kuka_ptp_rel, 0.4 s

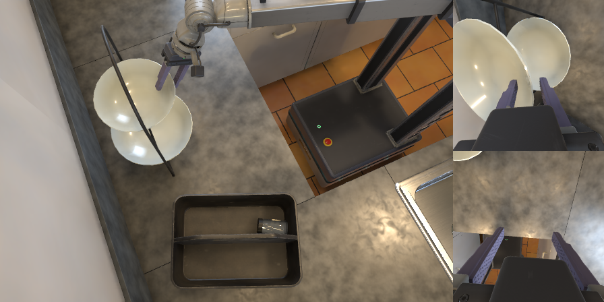R joints 8 141 168 0 -90 -8, 753 -271 283, 0 0 -100, 0 -100 0, 80. L joints -17 187 197 -10 -63 -68, 911 -64 311, 47 1 -88, -88 -3 -47, 36. Torso joints 942. Camera 943 418 1124, -12 -29 -95, -92 40 -1

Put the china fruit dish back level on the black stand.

L: PTP_REL {A1 -0.79, A2 -13.7, A3 -13.7, A4 -3.66, A5 6.19, A6 2.42}
